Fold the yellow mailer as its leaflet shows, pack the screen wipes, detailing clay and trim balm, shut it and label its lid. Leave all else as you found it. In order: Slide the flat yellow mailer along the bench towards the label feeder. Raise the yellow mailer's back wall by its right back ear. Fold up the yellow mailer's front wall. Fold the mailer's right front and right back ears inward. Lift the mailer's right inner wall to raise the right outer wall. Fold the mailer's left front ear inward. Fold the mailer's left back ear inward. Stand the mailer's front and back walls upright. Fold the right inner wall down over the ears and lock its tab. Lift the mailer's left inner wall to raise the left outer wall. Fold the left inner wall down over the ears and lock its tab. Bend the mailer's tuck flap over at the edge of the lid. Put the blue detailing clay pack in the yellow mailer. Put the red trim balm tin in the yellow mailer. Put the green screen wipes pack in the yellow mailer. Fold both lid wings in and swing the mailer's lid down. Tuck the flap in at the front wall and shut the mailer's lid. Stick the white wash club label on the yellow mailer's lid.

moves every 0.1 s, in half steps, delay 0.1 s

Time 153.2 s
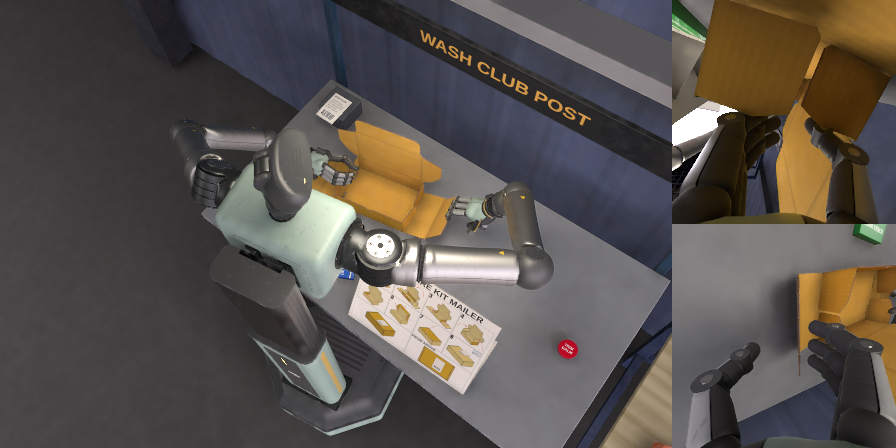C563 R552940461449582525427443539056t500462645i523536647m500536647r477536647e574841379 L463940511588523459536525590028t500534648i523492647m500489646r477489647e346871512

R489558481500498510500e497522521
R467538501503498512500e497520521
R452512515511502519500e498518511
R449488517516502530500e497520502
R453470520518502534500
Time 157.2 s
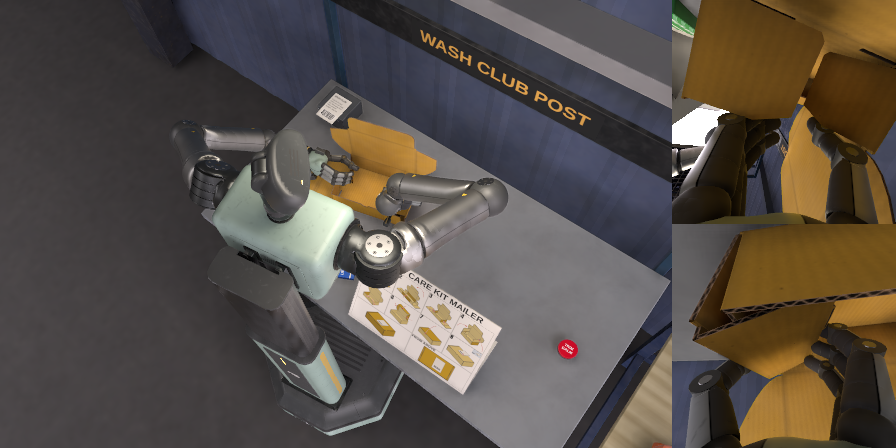C563 R508947493525577559410496543060t500462645i523537646m500539642r477531646e558850436 L463940511588522459536524590031t500537649i523492647m500489646r477489647e346871511

R523542502517504486500t500514498i500495500m500490504r500497500e466484554
R526540502512502489500t500514498i500495500m500488504r500497500e464484551
R525538505504502492500t500514498i500494500m500486504r500496500e473504528
Rt500514497i500493499m500483503r500496499e495526503
Rt500515497i500492499m500482503r500496499
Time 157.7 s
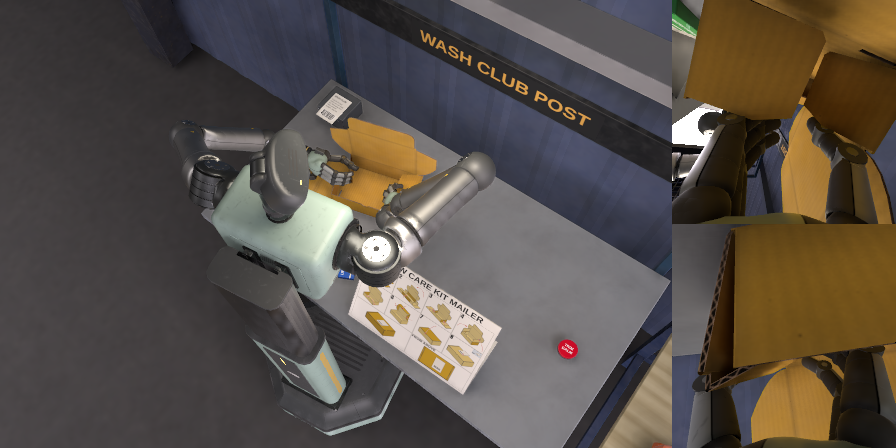C563 R509948492526567569410491543058t500467644i523537646m500544642r477527646e551839448 L462940511588522459536525590031t500537649i523492647m500489646r477489647e346871511

Rt500515496i500491499
Rt500516496i500490499m500480503r500497500
hold
Rt500517496i500489499m500479502r500497500
R519532507
R515528504493504493500t500519495i500488499m500478502r500496499
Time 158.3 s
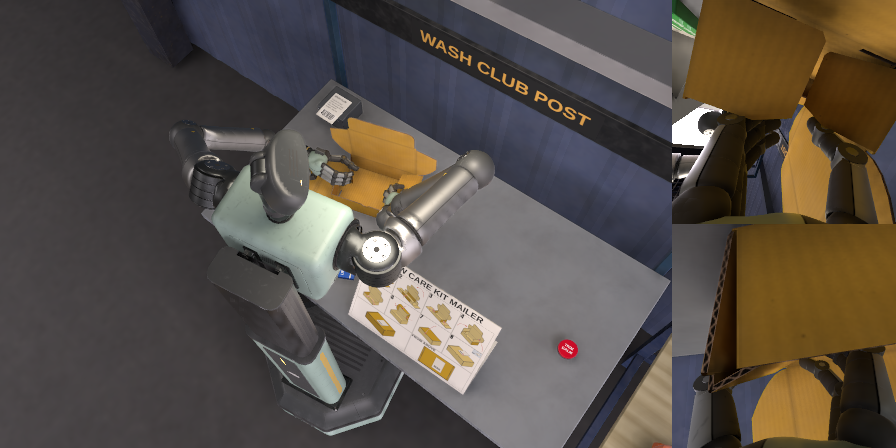C563 R509948492526567569410491542058t500468644i523537646m500544642r477525645e551839448 L462940511588522459536525590031t500537649i523492647m500489646r477489647e346871512

R509522503494504494500
R507518503497502495500
R504514502498502497500
R503510501
R502508499496504498500
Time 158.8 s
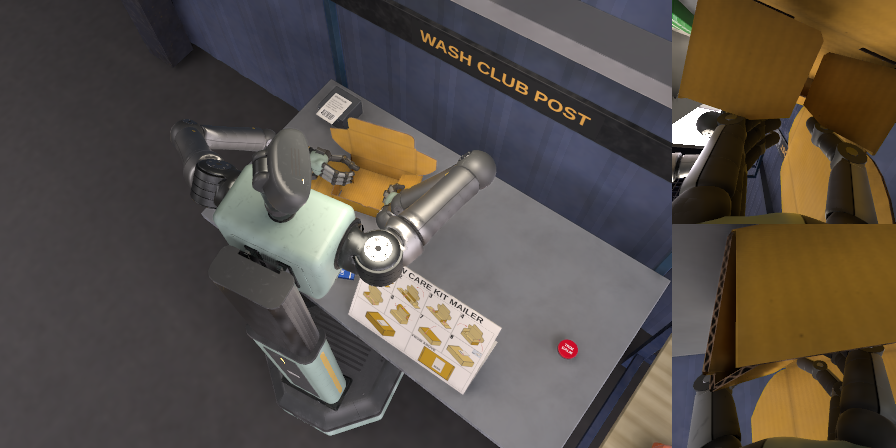C563 R509948492526568569410491542057t500468644i523537647m500542644r477521644e551840448 L463940512588522459536525590030t500536649i523492647m500489646r477489647e346871512

Rt500521494i500488498
R503508501
hold
hold
Rt500500501i500513500m500498502r500512502
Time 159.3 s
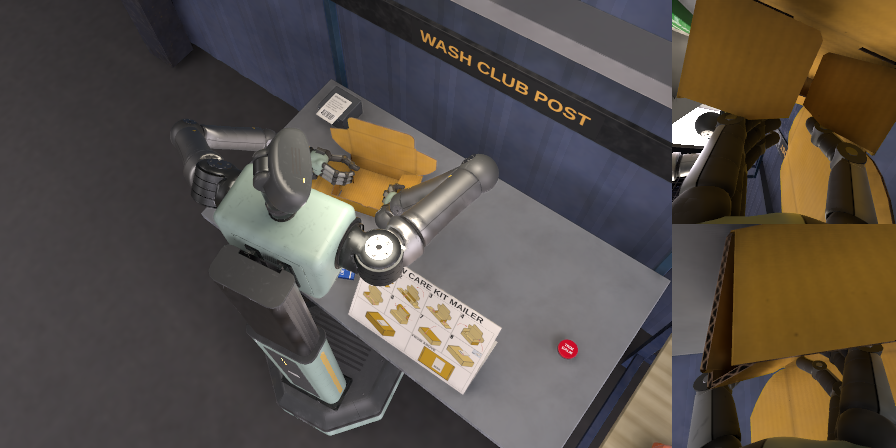C563 R508948492527568569410492543057t500467645i523536647m500542644r477521644e552841446 L463940512588522459536525590030t500536649i523492647m500489646r477489647e346871511

hold
Ri500513500r500512502
Rt500504500i500513499r500508501
Rt500507500
Rt500510498i500507500
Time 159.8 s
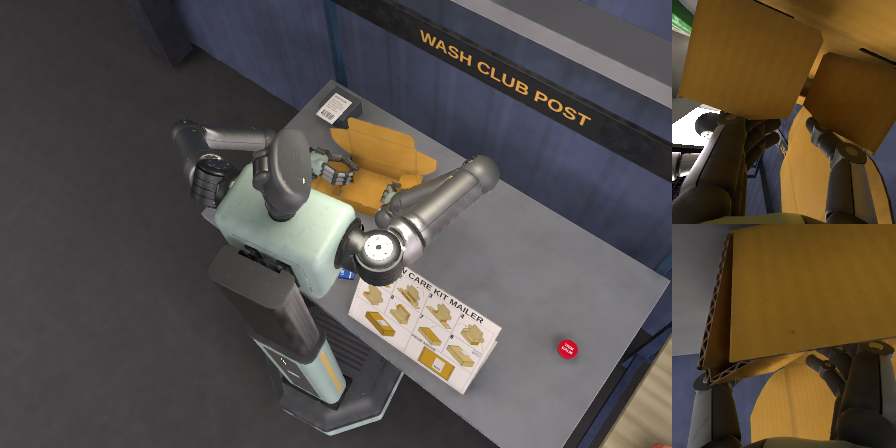C563 R508947492527568568410492543060t500465646i523553647m500542645r477535647e553842445 L463940512588522459536525590030t500536649i523492647m500489646r477489647e346871511

Rt500512497
hold
hold
hold
R500504500
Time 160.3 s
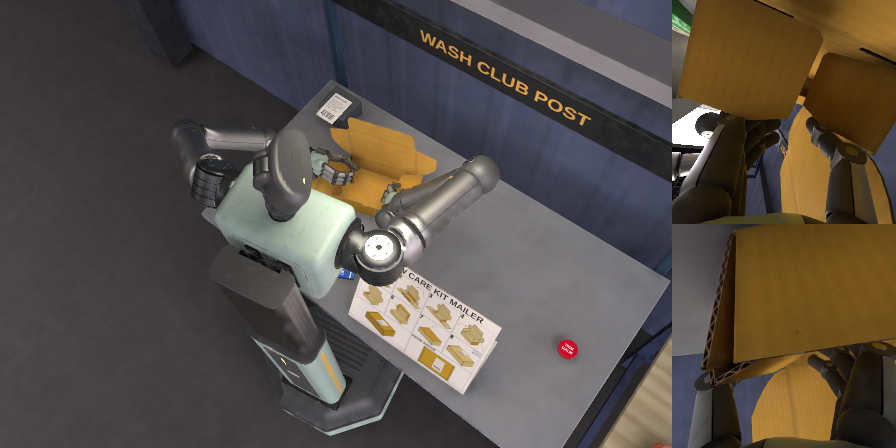C563 R509948492527568568410492543059t500467645i523557647m500544645r477536647e553842446 L463940512588522459536525590030t500536649i523492647m500489646r477489647e346871511

R497500499
R494498499497500495500t500500499i500503501 L499508498498500501500
R494496499496498491500t500501499m500497501
R495496503495498489500i500503500 L499508498500500500500
R496498505494498487500t500506499i500504500m500498501 L497508499502500499500
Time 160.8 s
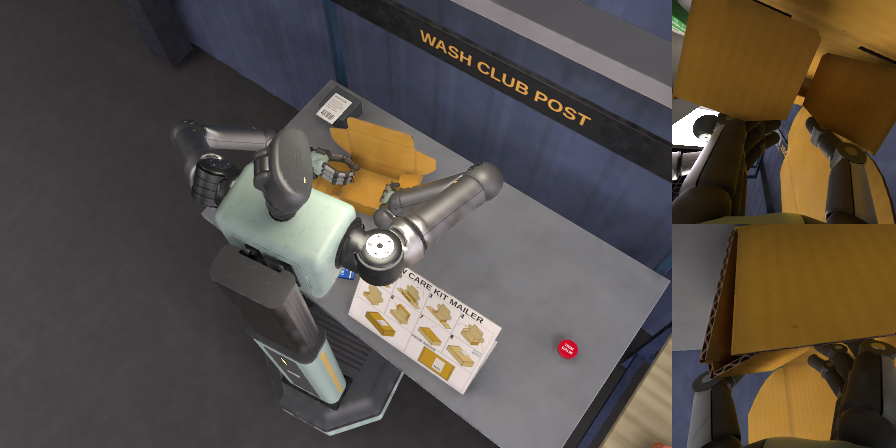C563 R508946492529568567409497542061t500464645i523560648m500542646r477536647e556848440 L463940512588522459536523590029t500536649i523492647m500489646r477489647e346871511

R499500506495498489500t500509499i500505500 L500508500
R499502506496498493500t500512498i500504500 L500506500500500500500
R497502507t500513498i500504500m500498501
Rt500513498i500504500
Ri500504500
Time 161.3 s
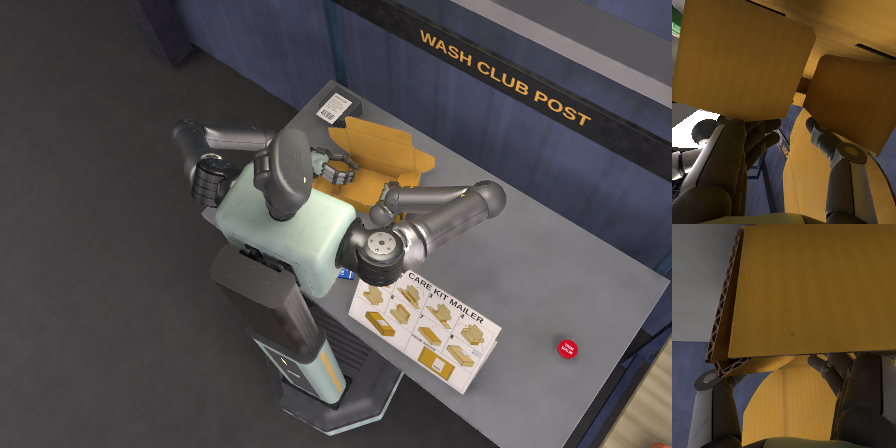C563 R508946494532569565409504541057t500469645i523566647m500544647r477536647e557856435 L463941512589523459536521591030t500536649i523492647m500489646r477489647e346871511

Rt500509499i500504500m500497501 L498506497
hold
hold
R498504501 L499506498500500500500
R499506503 L499506498502500499500
R501508504 L500506500502500499500
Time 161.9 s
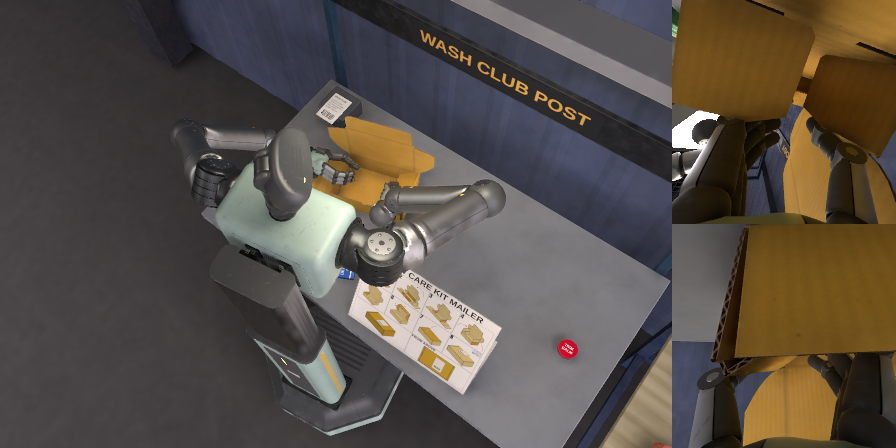C563 R508947494532568565409504541054t500471645i523570647m500543648r477536647e557855436 L463941513589523460536520591030t500537649i523492647m500489646r477489647e346871512

R501510504t500494500 L500506500502500499500
R501510504t500490499m500498501
R501512504t500488499
R503510505t500492499m500499501
R504508502t500501500
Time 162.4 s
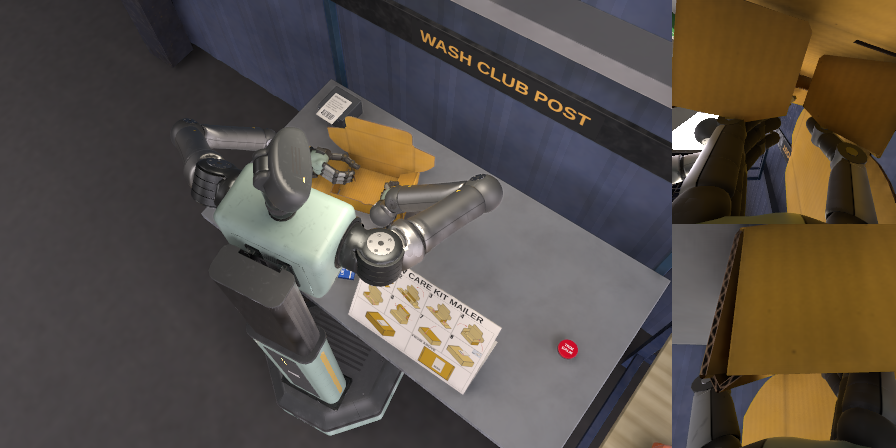C563 R508949496532569565409504541062t500462645i523570647m500542649r477536647e555854439 L463941513589523460536519591030t500536649i523492647m500489646r477489647e346871512

Rt500505500m500498501
hold
hold
Rm500498501
Rt500503500m500503498r500491500
Rm500487499
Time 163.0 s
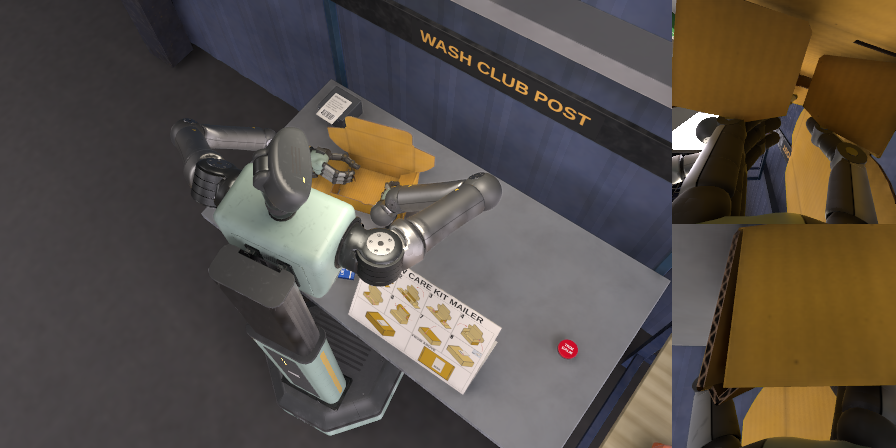C563 R508950496532569565409504541058t500466645i523570647m500542650r477536647e555853439 L463941513589523460536519591030t500536649i523492647m500489646r477489647e346871512

hold
Rr500492500
Rr500493500
hold
hold
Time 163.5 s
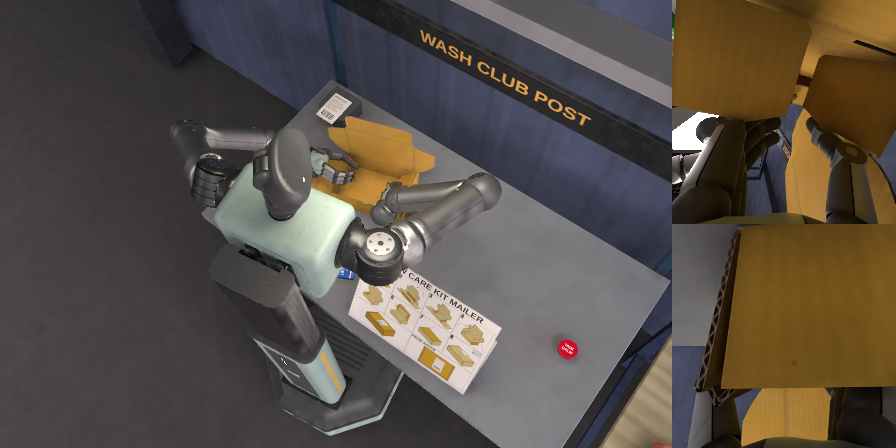C563 R508950496532569565409504541049t500468645i523570647m500535650r477524647e555853439 L463941513589523460536519591030t500536649i523492647m500489646r477489647e346871512

hold
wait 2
Lt500512498
Lt500518497
Lt500521496
L499506498t500522495
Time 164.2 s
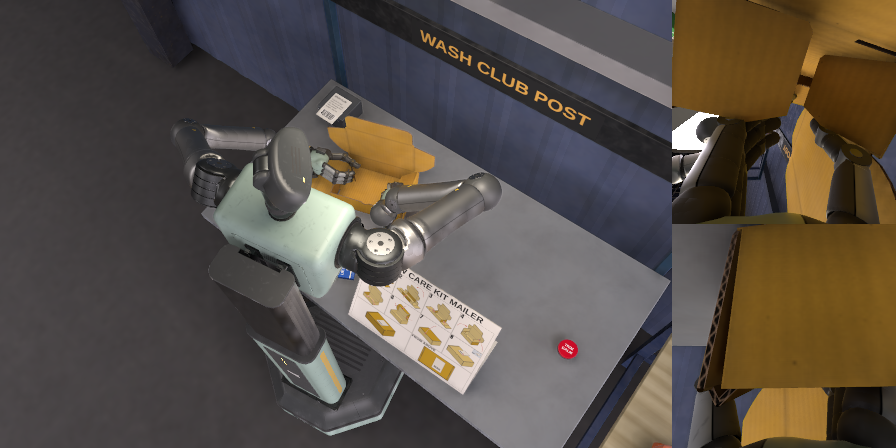C563 R508950496532569565409503541049t500468645i523570647m500535650r477522647e555853439 L464941513589523460537519591040t500547648i523492647m500489646r477489647e346871512

Lt500516496
Lt500507499
hold
hold
R502500499
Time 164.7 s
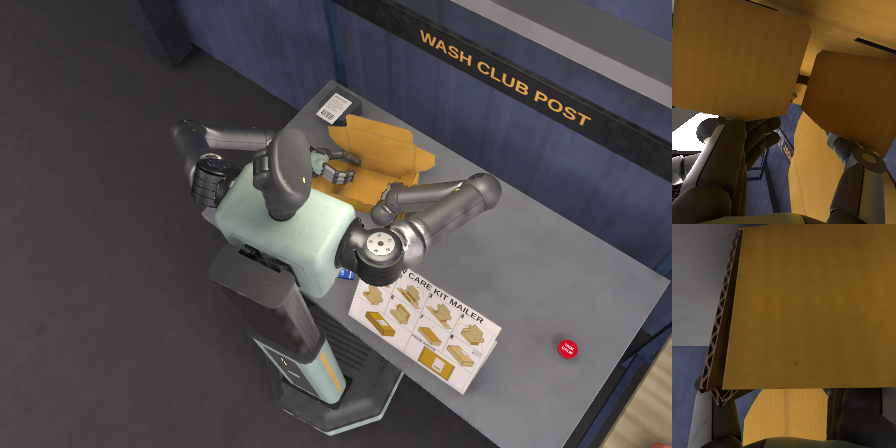C563 R508950496532569565409504541047t500468645i523570647m500533650r477522647e555853439 L464941513589523460536518591051t500557646i523492647m500489646r477489647e346871512

Re496492512
hold
Rm500495499
Rm500494499
R502500499501500502500
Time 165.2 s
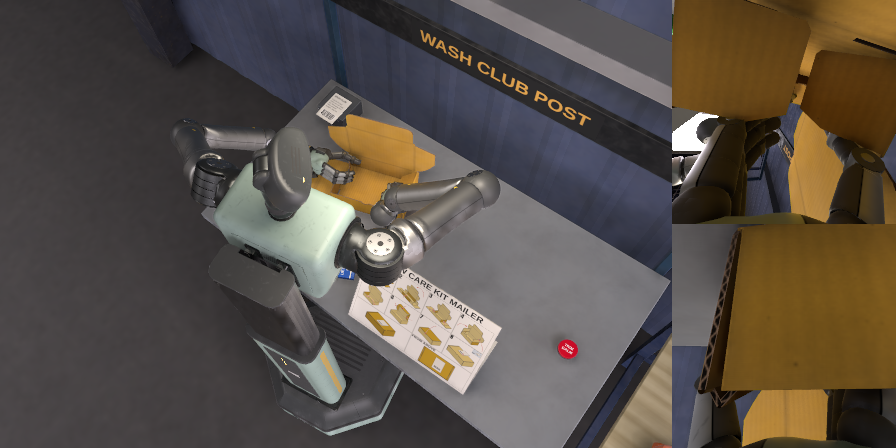C563 R508950496532569565409503541046t500468645i523570647m500532649r477522647e554853441 L464941513589523460536518591051t500557646i523492647m500489646r477489647e346871512

R504500502504496509500
R506502506505494518500e486420541
R509500506507496522500e523472480
R511500505508498523500m500496500e546516440
R515500504510500522500m500495499e542522438
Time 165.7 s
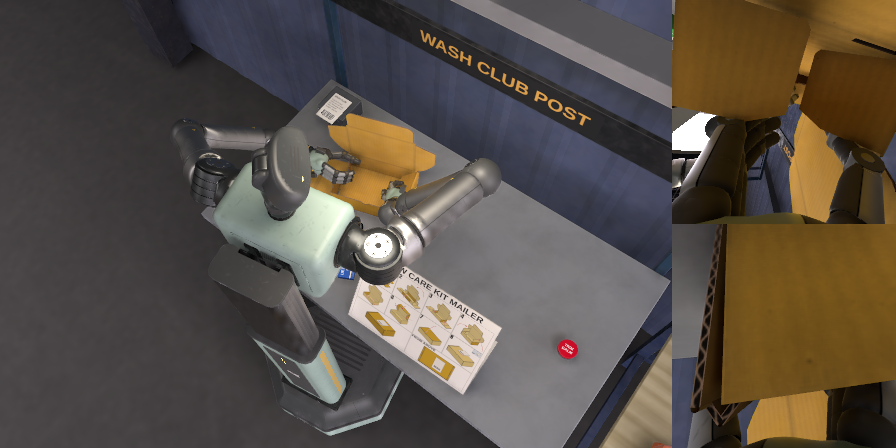C563 R509951497521569569408490538043t500468645i523570647m500529649r477522647e554843443 L463941513589523460536518591050t500557646i523492647m500489646r477489647e346871512

R512500507510500522500m500494499e527516455
R509502506509498520500e522514461
R505502504507498514500e516516467
R504502499504500507500
R503502501502500503500
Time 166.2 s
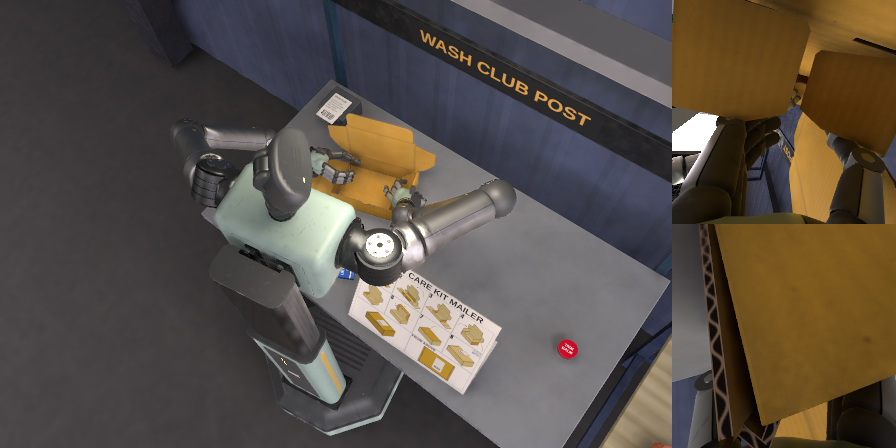C563 R511951499509567574411472536042t500468645i523570647m500528649r477522647e562848430 L464941513589523460536518591051t500557646i523492647m500489646r477489647e346871512

hold
R502500499
hold
Re503504493
R500504500501500502500e504512488
R500506500503500505500e503522483
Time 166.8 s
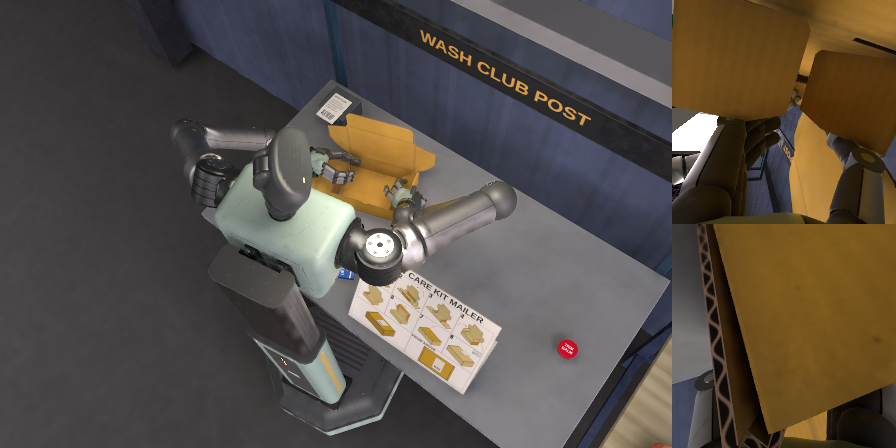C563 R511952499508567574411471536042t500468645i523570647m500528648r477522647e563850429 L464941513589523460536518591051t500557646i523492647m500489646r477489647e346871512

R498506501503502505500e503522483
R497506499504502502500e501520487
R498504501504500502500m500497500e499520488
R498504501504500502500m500495499e501516487
Rm500493499
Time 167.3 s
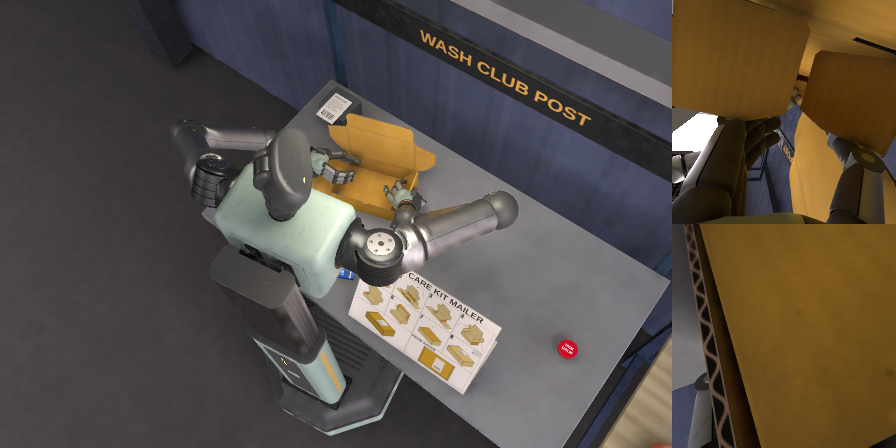C563 R511953499506565576413467536039t500468645i523570647m500525648r477522647e564854425 L464941513589523460536518591051t500557646i523492647m500489646r477489647e346871512

Rm500492498
Rm500492498
Rm500492498
hold
hold
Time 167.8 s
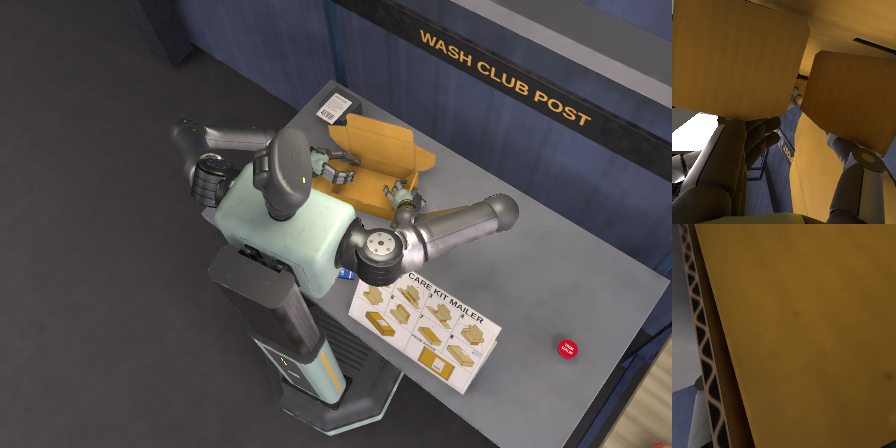C563 R510953499506565576413466536034t500468645i523570647m500520647r477522647e564854424 L464941513589523460536518591051t500557646i523492647m500489646r477489647e346871512

hold
hold
R499500498499500496500
R499496498496500493500e501506494
R497494499497500492500e504508488
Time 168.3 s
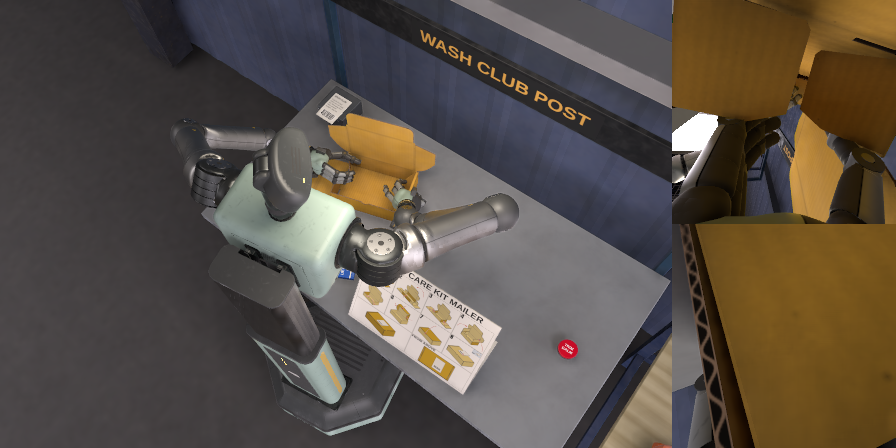C563 R510953499507566575412468536033t500468645i523570647m500519647r477522647e564855424 L464941513589523460536518591051t500557646i523492647m500489646r477489647e346871512

R498494497497500492500e500510493
R499496498
hold
hold
hold
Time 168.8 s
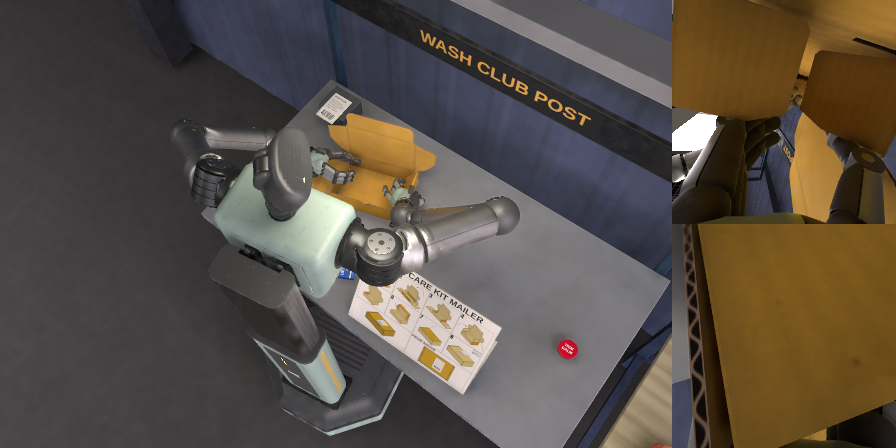C563 R510952499509567574411473536032t500468645i523570647m500518647r477522647e564856423 L464941513589523460536518591051t500557646i523492647m500489646r477489647e346871512

R501502497
R502504499e500512490
R502506499503500501500e500520483
R502506499504500502500e500520483
R500504500505500504500e500518486
R500506500e498518489
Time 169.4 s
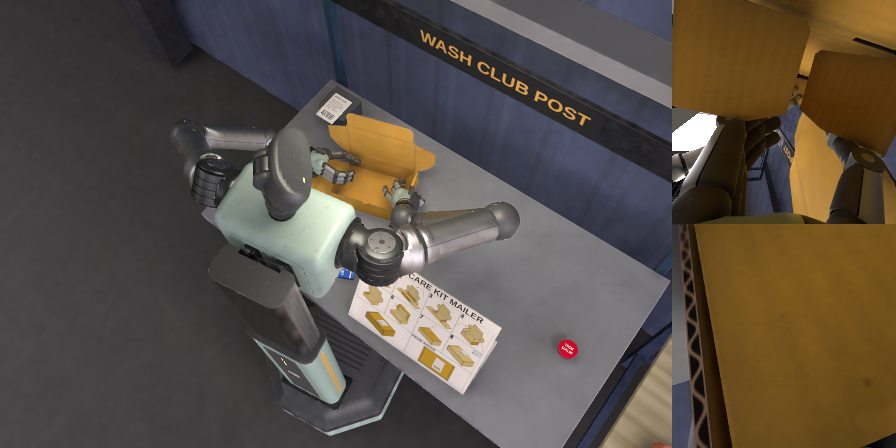C563 R510953499509566575412471536031t500468645i523570647m500517646r477522647e564859419 L464941513589523460536518591051t500557646i523492647m500489646r477489647e346871512

R500506500504500499500
R502506499504500499500
hold
hold
R502506499503500493500e494514502
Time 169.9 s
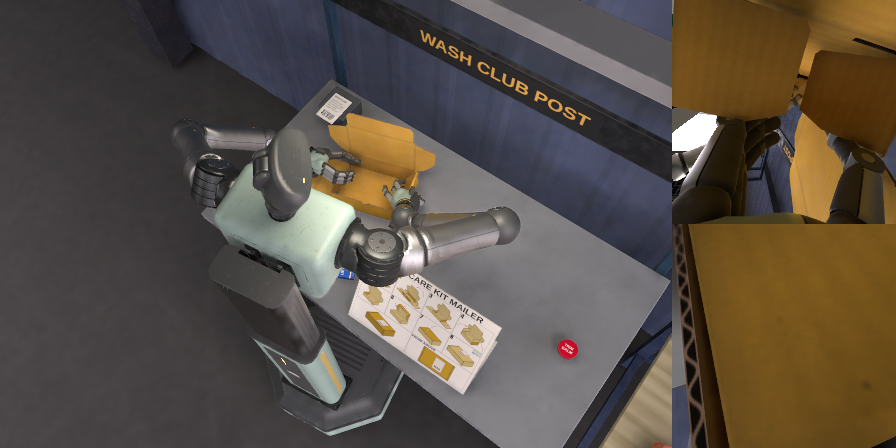C563 R510953499508566575412469536030t500468645i523570647m500516646r477522647e565860418 L464941513589523460536518591051t500557646i523492647m500489646r477489647e346871512

R503506501501500487500e493518500
R504508499499500484500
R506508498498500482500e488520508
R506508498500500483500e489522505
R506508498500500486500e489520505
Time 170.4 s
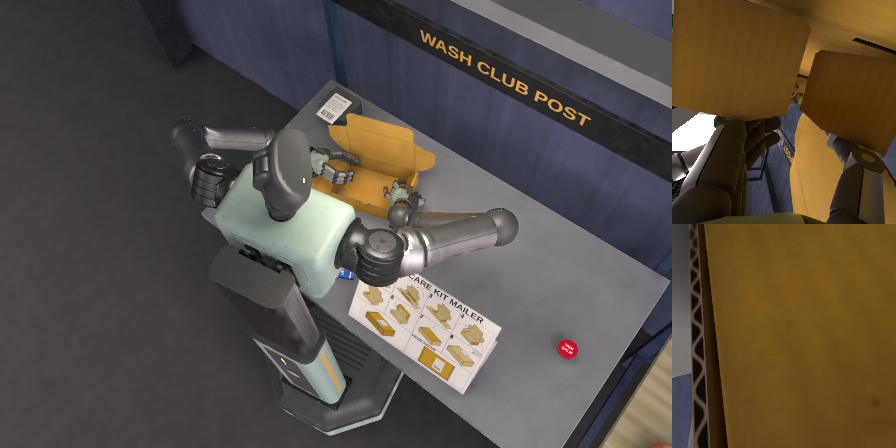C563 R511953499516567572409481537030t500468645i523570647m500516646r477522647e563864418 L464941513589523460536518591051t500557646i523492647m500489646r477489647e346871512

Re491514508
R503508501504500495500
R503506501
hold
Rt500508500i500500498m500494500r500493500
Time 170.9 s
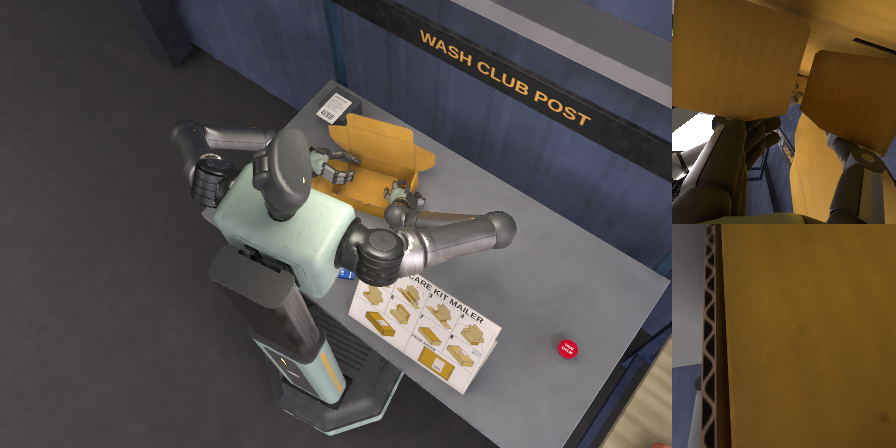C563 R511953499519568571408486538030t500468645i523570647m500516646r477522647e563865417 L464941513589523460536518591051t500557646i523492647m500489646r477489647e346871512

Rt500511501i500491502m500488495r500488496
Rt500511501i500487503r500488496
Rt500511500i500487503r500488495
Rt500510499i500487502r500489495
Rt500513499i500487502m500495498r500489495
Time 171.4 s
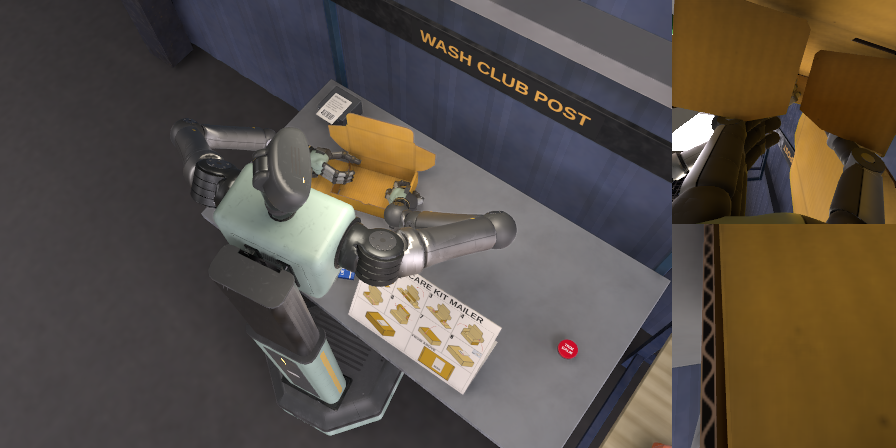C563 R511953499519568571408487538013t500479646i523556650m500509643r477509643e563865417 L464941513589523460536518591051t500557646i523492647m500489646r477489647e346871512

Rt500513498i500487501r500489494
Rt500514497i500487501m500495498r500489494
Rt500517495i500487500m500494497
Rt500519493i500487500m500494497
hold
